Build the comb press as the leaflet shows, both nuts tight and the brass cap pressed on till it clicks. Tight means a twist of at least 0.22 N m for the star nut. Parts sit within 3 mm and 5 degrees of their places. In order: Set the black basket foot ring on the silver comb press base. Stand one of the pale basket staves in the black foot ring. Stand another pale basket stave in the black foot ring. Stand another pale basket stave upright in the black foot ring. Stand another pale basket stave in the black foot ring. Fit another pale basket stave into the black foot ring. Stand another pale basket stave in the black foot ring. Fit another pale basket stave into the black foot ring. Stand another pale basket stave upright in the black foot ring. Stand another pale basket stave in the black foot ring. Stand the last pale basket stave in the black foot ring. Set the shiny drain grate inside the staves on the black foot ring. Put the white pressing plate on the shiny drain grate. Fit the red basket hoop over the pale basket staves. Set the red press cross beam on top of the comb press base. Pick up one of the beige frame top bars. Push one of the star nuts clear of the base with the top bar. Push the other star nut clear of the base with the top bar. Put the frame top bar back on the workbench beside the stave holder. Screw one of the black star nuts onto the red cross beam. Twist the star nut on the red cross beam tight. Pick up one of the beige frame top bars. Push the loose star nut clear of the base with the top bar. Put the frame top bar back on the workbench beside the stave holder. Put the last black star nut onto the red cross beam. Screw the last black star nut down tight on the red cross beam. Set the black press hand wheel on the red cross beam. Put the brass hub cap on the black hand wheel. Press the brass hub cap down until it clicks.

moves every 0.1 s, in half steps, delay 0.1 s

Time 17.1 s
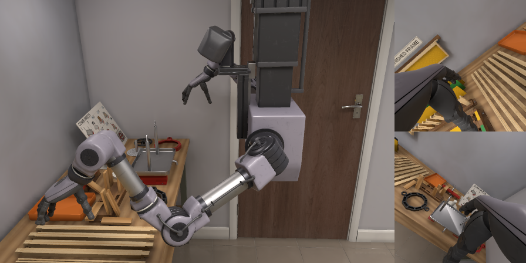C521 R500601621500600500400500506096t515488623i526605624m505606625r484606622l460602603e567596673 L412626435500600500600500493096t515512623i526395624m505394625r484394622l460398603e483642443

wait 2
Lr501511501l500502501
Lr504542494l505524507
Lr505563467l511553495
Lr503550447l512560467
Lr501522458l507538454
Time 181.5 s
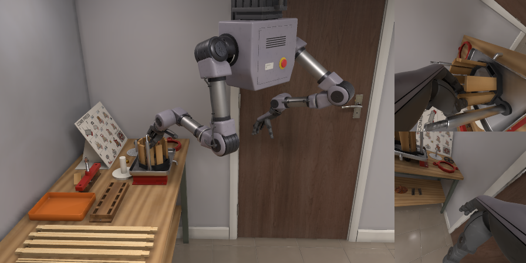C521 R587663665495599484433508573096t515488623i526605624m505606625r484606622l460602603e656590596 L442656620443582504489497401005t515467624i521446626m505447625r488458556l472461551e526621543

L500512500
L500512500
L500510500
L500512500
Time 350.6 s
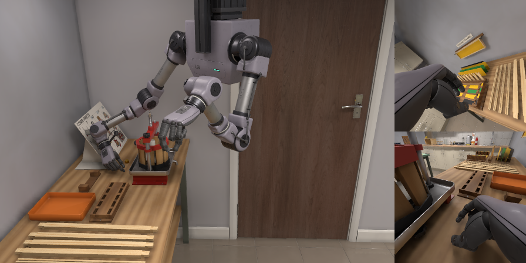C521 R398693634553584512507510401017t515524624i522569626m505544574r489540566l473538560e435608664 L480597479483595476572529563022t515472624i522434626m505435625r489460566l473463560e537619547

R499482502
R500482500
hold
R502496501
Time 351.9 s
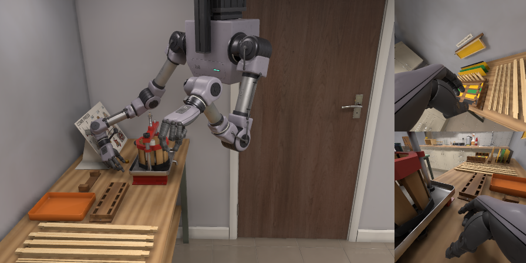C521 R398689635553584512507510401079t515496625i525600626m505579623r489540566l473538560e437609668 L480597479483595476572529563022t515472624i522434626m505435625r489460566l473463560e537619547

Rm500517500
Rm500508499
hold
Rt500502501i500501500m500499500
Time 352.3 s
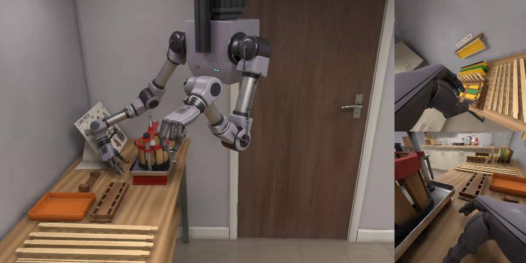C521 R398689635553584512507510401096t515488623i525601626m505606625r489540566l473538560e437609668 L480597479483595476572529563022t515472624i522434626m505435625r489460566l473463560e537619547

R500492497505504496500t500505502i500498500m500494500
R502482494512512494500t500508501i499494499m500491500
R505466494520520490500t500510501i499491500m500490500
R508454493527528488500t500510500i499491499m500490500
R507444490531532486500t500510500i499490500m500489500
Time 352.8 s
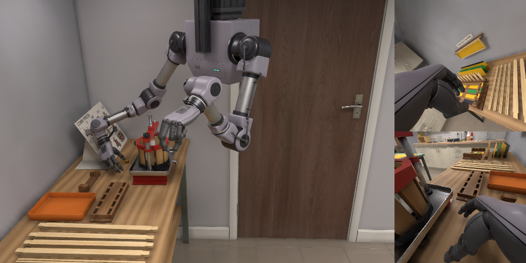C521 R399685634558580514499518402085t515496624i525595626m505597625r489540566l473538560e439609671 L480597479483596476572529563022t515472624i522434626m505435625r489460566l473463560e537619547

R508440489532536484500t500511500i499490500m500489500
R508438489534538485500t500511500i499489500m500489500
R510438490535538487500t500511500i499489500m500489500
R513438490534540488500t500510500i499489500m500489500
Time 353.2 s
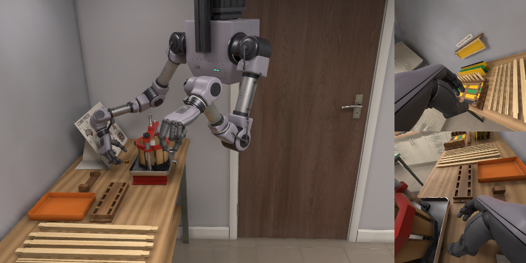C521 R401674632568572516481538410062t515507625i524584626m505585625r489540566l473538560e442609679 L480597479482596476572529563022t515472624i522434626m505435625r489460566l473463560e537619547

R513438492534542488500t500510500i500495500m500493500
R513438492534542488500t500508500i500495500m500495500
R514436491534542488500t500503500m500496500
R516436492533540490500i500498500m500499500
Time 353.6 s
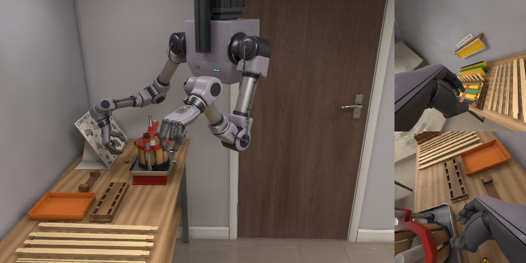C521 R404659630579561510460563434036t515521625i523572625m505573625r489540566l473538560e443607686 L480597479482596476572529563022t515472624i522434626m505435625r489460566l473463560e537619547

R518436493533540490500t500505499i500496499m500496499r500500499l500500499
R518436493534542491500t500501500i500499500m500499500r500499500l500499500
R518436493533542493500t500501500i500501500r500500501
R516438495530542493500r500500501
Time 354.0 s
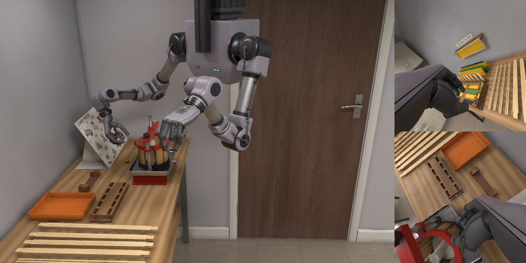C521 R408647628584555502450577461030t515524624i522568625m505569625r489540566l473538559e442603691 L480597479482596476572529563022t515472624i522434626m505435625r489460566l473463560e537619547

R516442495529538495500i500501500l500501500
R515454496524530495500
R510470497515520496500
R503486500508510496500
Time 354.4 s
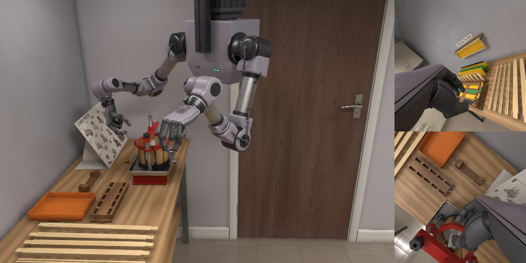C521 R412633626584553488447584497031t515524624i523570625m505570625r489540567l473538559e439599695 L480597479483595476572529563022t515472624i522434626m505435625r489460566l473463560e537619547

hold
R501500498
hold
hold
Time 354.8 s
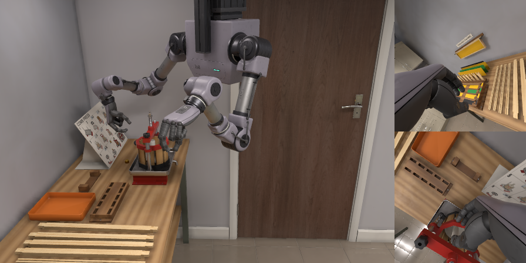C521 R412631626584552486448585502031t515524624i523570625m505570625r489540567l473538559e438598695 L480597479483595476572529563022t515472624i522434626m505435625r489460566l473463560e537619547

B503504500
B507512500
B512521500
B517529500
R500500500 B522536500
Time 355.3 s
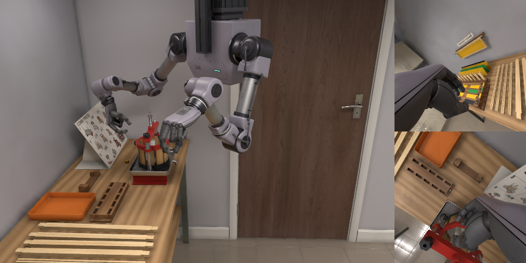C521 R413631621585552486448585502031t515524624i523570625m505570625r489540567l473538559e439598690 L481597475483595476572529563022t515472624i522434626m505435625r489460566l473463560e538619542

B526543500
B529548500
B531553500
B534558500
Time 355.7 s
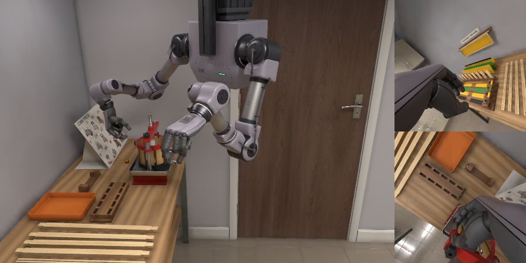C521 R417631601585552486448585502031t515524624i523570625m505570625r489540567l473538559e443598670 L484597455482595476572529563022t515472624i522434626m505435625r489460566l473463560e541619523

B536560501
B537561501
B536560500
B535558500
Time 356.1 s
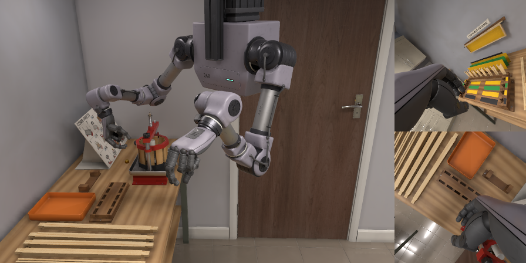C521 R421631576585552487448585502031t515524624i523570625m505570625r489540567l473538559e448598641 L489597430483595476572529563022t515472624i522434626m505435625r489460566l473463560e547619494

B534557500
B531553500
B529548500
B525542500
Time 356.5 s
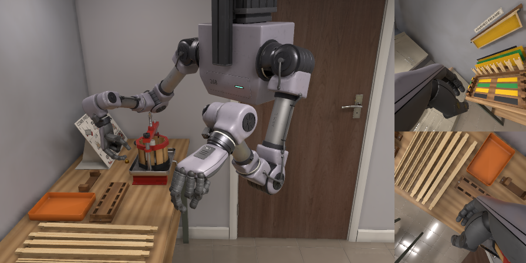C521 R427631545585552487448585502031t515524624i523570625m505570625r489540567l473538559e453598614 L495597398482595476572529563022t515472624i522434626m505435625r489460566l473463560e552619466

B521534500
B516527500
B512519500
B506511500
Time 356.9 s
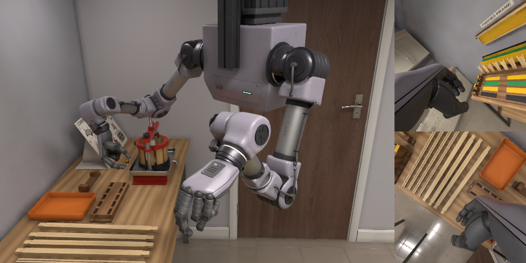C521 R430631528585552487448585502031t515524624i523570625m505570625r489540567l473538559e456598596 L498597382483595476572529563022t515472624i522434626m505435625r489460566l473463560e555619449

hold
hold
hold
hold
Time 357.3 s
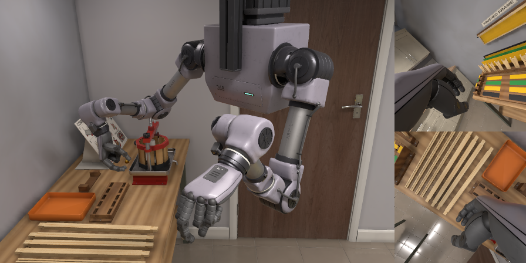C521 R431631524585552487448585502031t515524624i523570625m505570625r489540567l473538559e457598593 L499597378483596476572529563022t515472624i522434626m505435625r489460566l473463560e556619445

hold
R496510499503506502500
R493524500506516505500
R490542497511528508500
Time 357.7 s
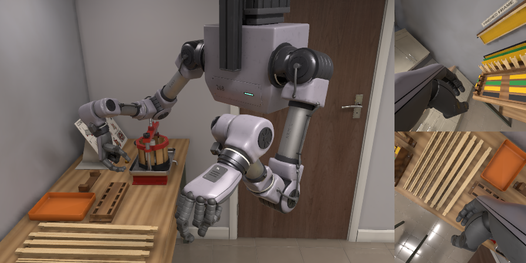C521 R430633524584553485447585505031t515524624i523570625m505570625r489540567l473538559e457599593 L499597378483595476572529563022t515472624i522434626m505435625r489460566l473463560e556619446

R484556498516536512500
R484562498519542514500
R484564498521544516500
R484566498522544514500
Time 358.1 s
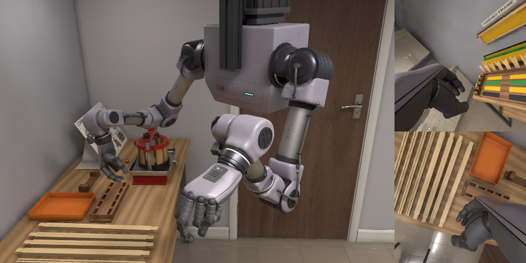C521 R427643523575560472445580525031t515524624i523570625m505570625r489540567l473538559e464606588 L499597378483595476572529563022t515472624i522434626m505435625r489460566l473463560e556619446

R485564496524544515500
R485564494524544518500
R489560492526542519500
R491556488528542519500
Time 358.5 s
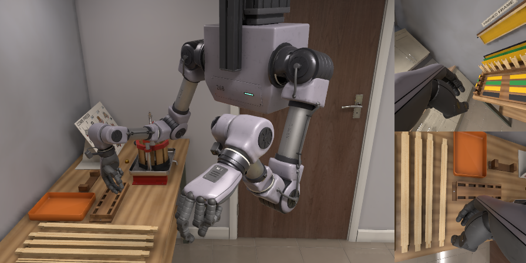C521 R423658522554575461451565557031t515524624i523570625m505570625r489540567l473538559e475615577 L499597378483595476572529563022t515472624i522434626m505435625r489460566l473463560e556619446

R494550488530540517500
R498548486531540516500
R499546484531540516500
R500544483532538517500
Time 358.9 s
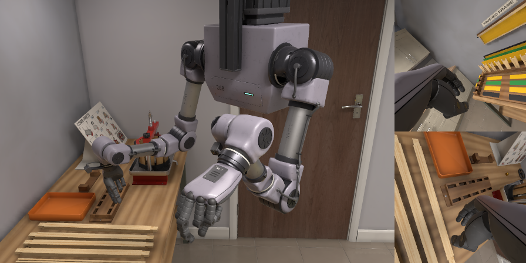C521 R421670520534587465465546582031t515524624i523570625m505570625r489540567l473538559e484622559 L499597378483595476572529563022t515472624i522434626m505435625r489460566l473463560e556619446

R499542484534538515500
R500544483532536517500
R499544484531534519500
R499544484531534519500
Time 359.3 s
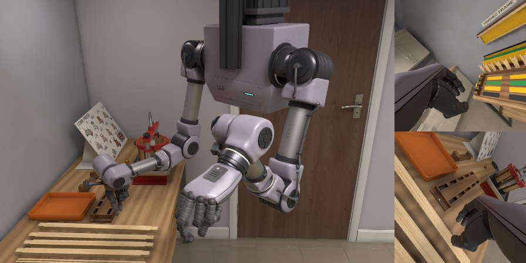C521 R420679517516597480486522596031t515524624i523570625m505570625r489540567l473538559e488622543 L499597378483595476572529563022t515472624i522434626m505435625r489460566l473463560e556619446

R499542484530532520500
R500534487522524517500
R502524494514516511500
R501510498508508506500
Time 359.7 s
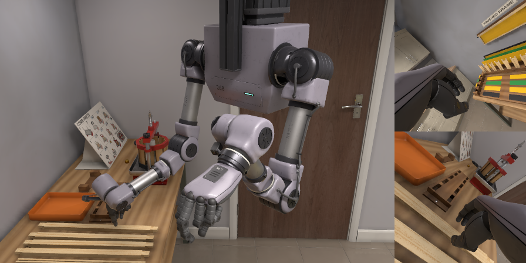C521 R419687515503600496503504600031t515524624i523570625m505570625r489540567l473538559e486620531 L499597377483595476572529563022t515472624i522434626m505435625r489460566l473463560e556619446

hold
R500500500
hold
R500502500
R500508500
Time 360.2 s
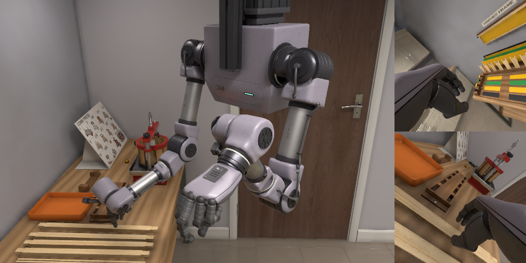C521 R419688515500600500506500600031t515524624i523570625m505570625r489540567l473538559e486620530 L499597378483595476572529563022t515472624i522434626m505435625r489460566l473463560e556619446

R500516500
R498524499500502500500
R500530497500504500500
R500526497499504502500
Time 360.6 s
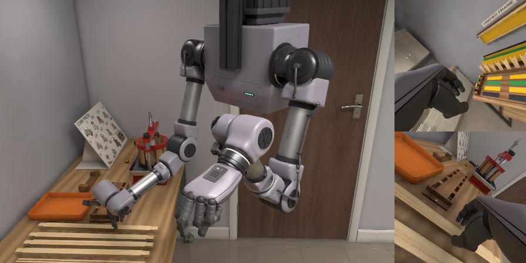C521 R419691515500600499507500600031t515524624i523570625m505570625r489540567l473538559e485619529 L499597378483595476572529563022t515472624i522434626m505435625r489460566l473463560e556619446

R500520500
R500512500
hold
R498500499498500499500
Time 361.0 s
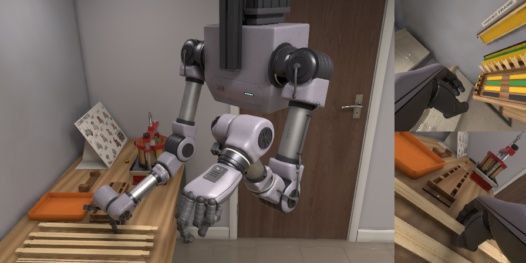C521 R419696514499600499509501600031t515524624i523570625m505570625r489540567l473538559e483619528 L499597378483595476572529563022t515472624i522434626m505435625r489460566l473463560e556619446

R500500500
hold
Rt500502500i500499500m500498500
Rt500505500i500495500m500495500
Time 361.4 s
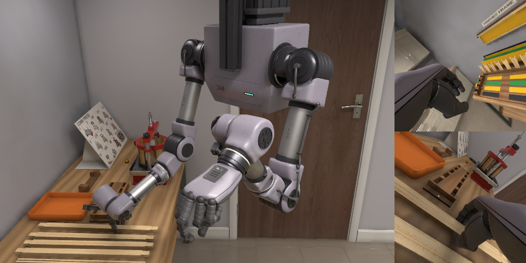C521 R419696514500600499509501600031t515524624i523570625m505570625r489540567l473538559e483619528 L499597378483595476572529563022t515472624i522434626m505435625r489460566l473463560e556619446

Rt500505500m500495500
Rt500505500i500495500m500495500
Rt500500499i500495500m500499500
Ri500497500
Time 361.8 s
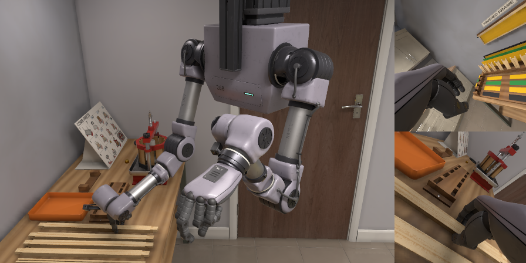C521 R419696514500600499509501600023t515528625i522566625m505565626r489540567l473538559e483619528 L499597378483595476572529563022t515472624i522434626m505435625r489460566l473463560e556619446

Rt501512497i500495499m500494498r500500498l500500499
Rt502525492i499491496m500489495r500500497l500500497
R500500500t504532488i499486494m500485493r500500497
R500490500r500500497l500500498
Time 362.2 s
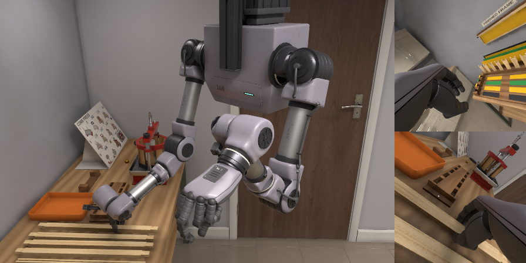C521 R419696514500600499509501600020t515529624i522564625m505564625r489540564l473538558e483619528 L499597378483595476572529563022t515472624i522434626m505435625r489460566l473463560e556619446

R500478500r500500497l500500498
R503464502r500500497l500500498
R512454507497498500500r500500497l500500498
R530452517494494501500
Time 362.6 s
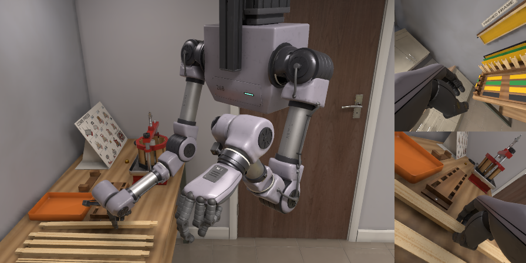C521 R420690515500600498508502600019t515530624i522564625m505564625r489540561l473538555e484619529 L499597378483595476572529563022t515472624i522434626m505435625r489460566l473463560e556619445

R550456530492492501500r500501497l500501498
R567458543487492500500
R576456552484492501500
R578456556486494499500r500501499l500501498
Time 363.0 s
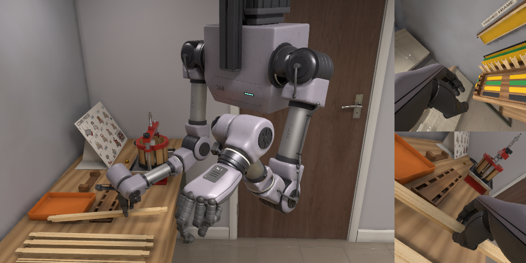C521 R429682520500600492504508600019t515530624i522564625m505564625r488541558l473539553e498623539 L499597377483596476572529563022t515472624i522434626m505435625r489460566l473463560e556619445

R576456555486494499500
R577456553484496498500
R576456552485496496500t503529489r500501499l500501499
R574454551486498495500
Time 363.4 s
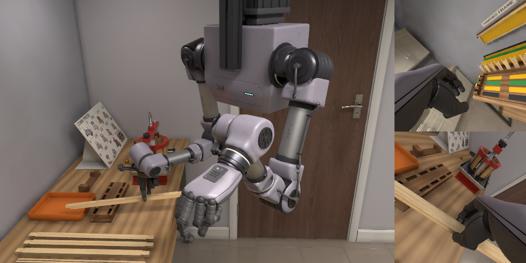C521 R446672531501598480499520598019t515530624i522564625m505564625r488542557l472540551e518623554 L499597378483596476572529563022t515472624i522434626m505435625r489460566l473463560e556619445

R574454551486498495500
R574454551488496496500
R569456547490496497500
R551464536492498497500
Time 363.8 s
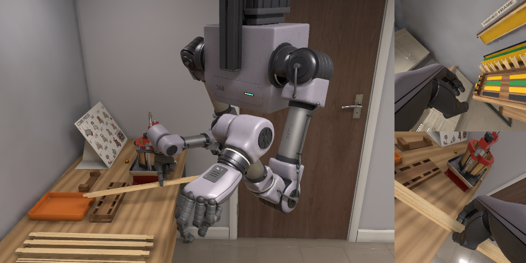C521 R464661543505595470498530595019t515530624i522564625m505564625r488543556l472540551e534617566 L499597378483596476572529563022t515472624i522434626m505435625r489460566l473463560e556619445

R535476524495498496500
R514488511
R503496502498500499500
hold
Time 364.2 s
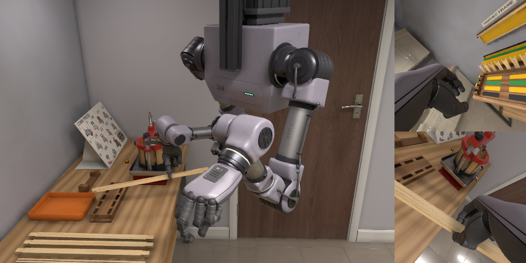C521 R470657547507594467497533594019t515530624i522564625m505564625r488543556l472540551e542611572 L499597378483596476572529563022t515472624i522434626m505435625r489460566l473463560e556619445

R500500500
B499500499
B493500496
B482500489
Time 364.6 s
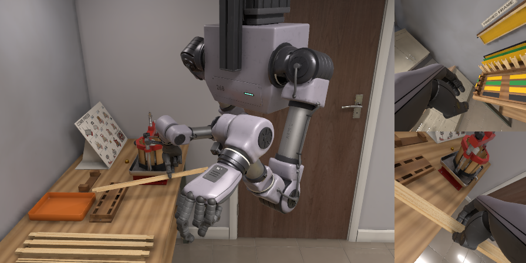C521 R470657547507594467498534594019t515530624i522564625m505564625r488543556l472540551e541611573 L499597378483595476572529563022t515472624i522434626m505435625r489460566l473463560e556619446

B468500481
B456501473
B446502467
B439502463
